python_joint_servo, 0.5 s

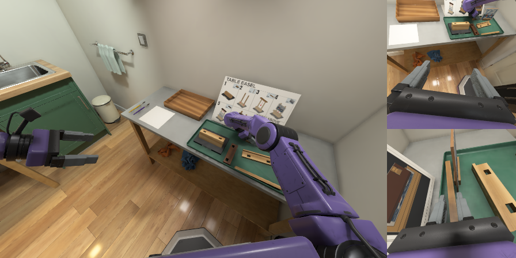R joints 93 11 17 41 -27 -114 -4, 554 -432 25, -44 -71 -56, -85 53 0, 25. L joints 152 109 54 127 91 92 -59, 407 296 287, 36 -67 -65, -87 -49 1, 94. Torso joints 694. Camera 130 -9 631, 68 -7 -73, -11 -99 0
right.servo_j([1.619, 0.187, 0.299, 0.713, -0.470, -1.998, -0.066])
right.gripper.move(0.025)
left.servo_j([2.648, 1.894, 0.940, 2.211, 1.593, 1.613, -1.038])
left.gripper.move(0.094)
torso.move(0.694)

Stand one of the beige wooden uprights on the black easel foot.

right.servo_j([1.689, 0.199, 0.291, 0.790, -0.468, -1.999, -0.047])
right.gripper.move(0.000)
left.servo_j([2.647, 1.896, 0.941, 2.212, 1.592, 1.614, -1.039])
